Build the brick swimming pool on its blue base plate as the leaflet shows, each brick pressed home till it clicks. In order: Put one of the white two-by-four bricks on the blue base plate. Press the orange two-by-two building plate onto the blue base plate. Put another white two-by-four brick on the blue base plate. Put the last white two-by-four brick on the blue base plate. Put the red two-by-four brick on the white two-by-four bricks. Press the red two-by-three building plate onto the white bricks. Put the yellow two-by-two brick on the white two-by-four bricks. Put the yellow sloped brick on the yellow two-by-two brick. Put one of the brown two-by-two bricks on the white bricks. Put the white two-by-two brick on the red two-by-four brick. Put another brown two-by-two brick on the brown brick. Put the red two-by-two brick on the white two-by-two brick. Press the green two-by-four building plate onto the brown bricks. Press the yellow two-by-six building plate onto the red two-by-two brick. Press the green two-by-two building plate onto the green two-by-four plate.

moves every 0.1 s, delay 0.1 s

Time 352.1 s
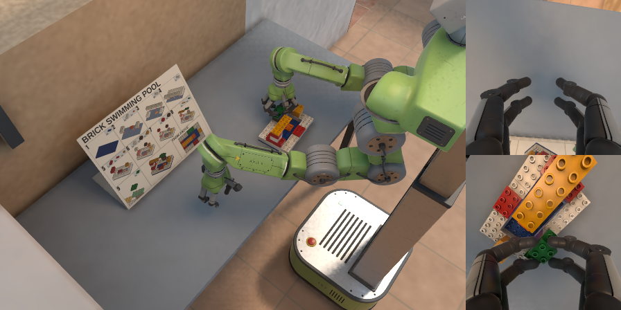C556 R545795500502600499401502485016t518483630i518515629m482516630r482485628e620741489 L489795412500600500442500418039t519527647i518472646m482473646r482527646e565747409

Ri500505501r500495501
Ri500505501r500495501
Ri500504501r500496501
Ri500503501
Rr500497501
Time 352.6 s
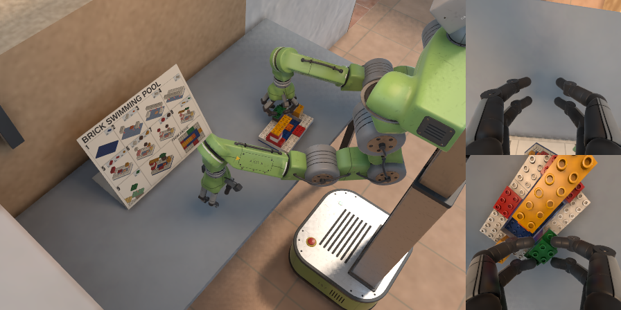C556 R545795500502600499401502485023t518480630i518519629m482519630r482479629e620741489 L489795412500600500442500418039t519527647i518472646m482473646r482527646e565747409

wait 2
R501496500i500502502r500499502
R501493500
R501491500i500500501r500502500
R502491501t500503501i500498500m500498501r500502500
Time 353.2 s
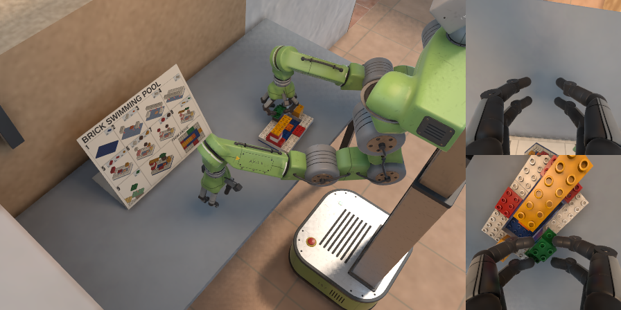C556 R545793500502600499401502485024t518480630i518521631m482519630r482479630e620740489 L489795412500600500442500418039t519527647i518472646m482473646r482527646e565747409

R501494505t500505501i500495500m500496501r500505500
R500498509i500495500
R499499510t500503500i500495500m500497500r500504500
R500500509t500499499i500498499m500498499r500502499
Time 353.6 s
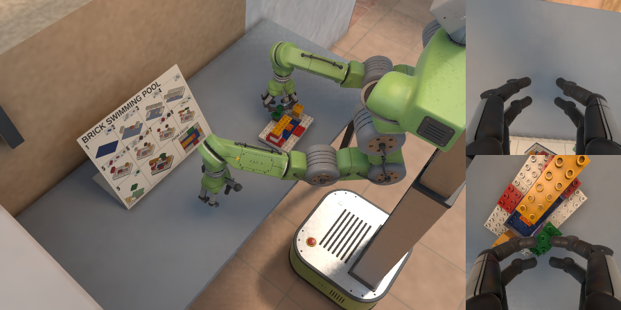C556 R545791503502600499401502485015t518485631i518516631m482515631r482483630e619739490 L489795412500600500442500418039t519527647i518472646m482473646r482527646e565747409

R500502506t500504497i500491495m500491495r500509496
R501503502t500499500i500499500m500499500r500501500
R502503500t500504498i500493497m500493497r500506497
R502504499t500499502i500503503m500504503r500498503
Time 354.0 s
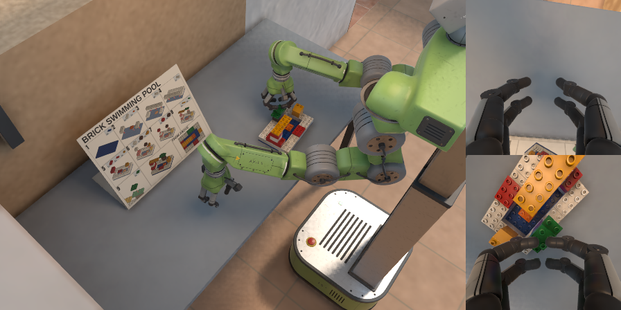C556 R544793505502600499401502485009t518486629i518511629m482511629r482487629e618739490 L489795412500600500442500418039t519527647i518472646m482473646r482527646e565747409

R501505500i500503502r500499502
R501506500t500498503i500505503
R502508500t500498503i500506504
R501510500i500507504m500501500r500499500
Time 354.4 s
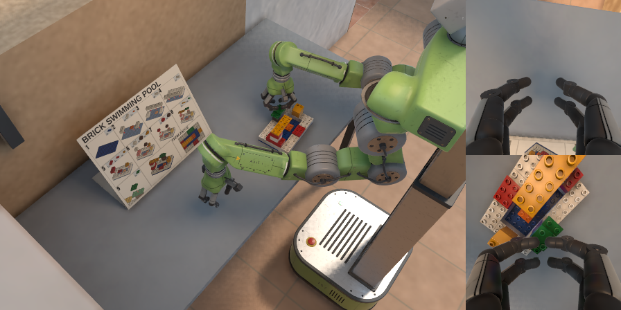C556 R544794505502600498401501485007t518488629i518511628m482514631r482487630e618740491 L489795412500600500442500418039t519527647i518472646m482473646r482527646e565747409

R501508500t500497504i500507505e500519499
Rt500497504i500508505
Rt500497505
Rt500496505i500509506
hold
Rt500495505i500509506
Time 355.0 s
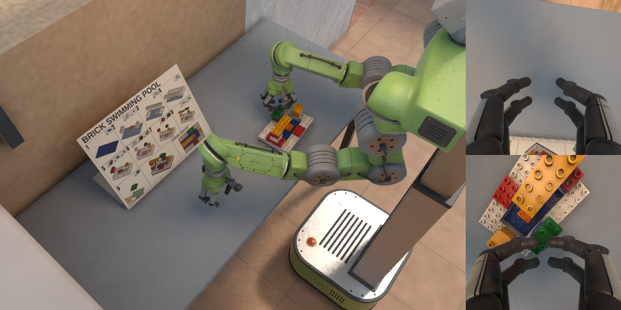C556 R544793505501600498401501485009t518487629i518512629m482514631r482486630e618740491 L489795412500600500442500418039t519527647i518472646m482473646r482527646e565747409

R502507500
R502502500t500495505i500509506
R501496500t500495505i500509506
R501491500i500508505
R502488500
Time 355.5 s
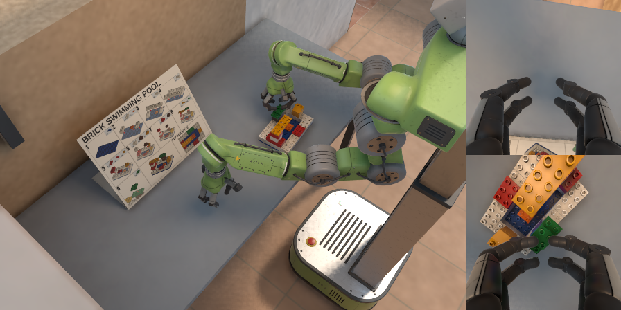C556 R544792505502600498401502485019t518483634i518519634m482514631r482486630e618738491 L489795412500600500442500418039t519527647i518472646m482473646r482527646e565747409

R502483499t500502498i500497498
R503479499t500501496i500496496m500502500r500498500
R505472499t500495497i500501496m500508500r500492500
R508467499t500489498i500509497m500513500r500487500
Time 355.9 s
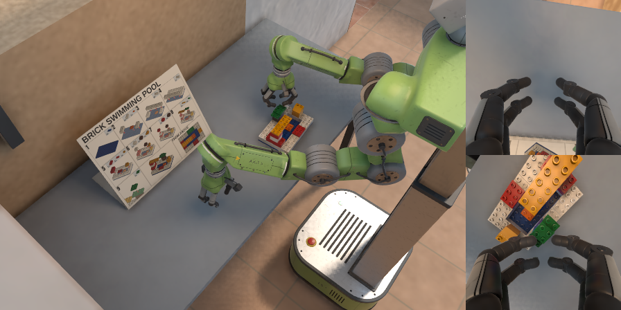C556 R545784504502600499401502485018t518484632i518518632m482515631r482485630e618734490 L489795412500600500442500418039t519527647i518472646m482473646r482527646e565747409

R513468498t500485501i500515501m500517502r500483502
R516477498500500500500t500485506i500517507m500518508r500482508
R510488499
R504497500i500507505
